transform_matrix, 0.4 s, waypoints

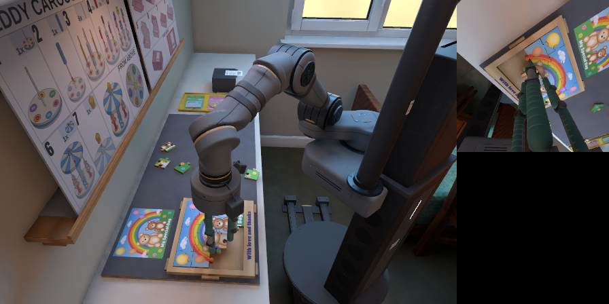R 56 555 48, 1 0 -100, 45 89 0, 46. Base. Camera -301 779 633, 64 -46 -61, -58 -82 1
matrix: -0.891 0.454 0.005 0.056 0.454 0.891 -0.005 0.555 -0.007 -0.002 -1.000 0.048; gripper: 0.046
base: 0.000 0.000 0.000

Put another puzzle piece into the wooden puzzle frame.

matrix: -0.895 0.446 -0.001 0.054 0.446 0.895 0.002 0.557 0.001 0.001 -1.000 0.045; gripper: 0.036
